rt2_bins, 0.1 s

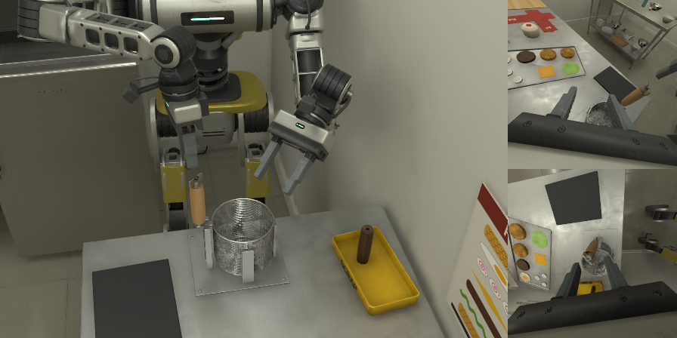R 500 -50 1138, 17 6 -98, -96 -22 -18, 44. L 562 104 1117, 59 -56 -58, -69 -73 0, 56. Camera 1418 -7 1891, -75 6 -65, 8 100 0

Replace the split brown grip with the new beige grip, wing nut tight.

0 121 126 129 131 115 132 154 128 128 128 128 128 128 125
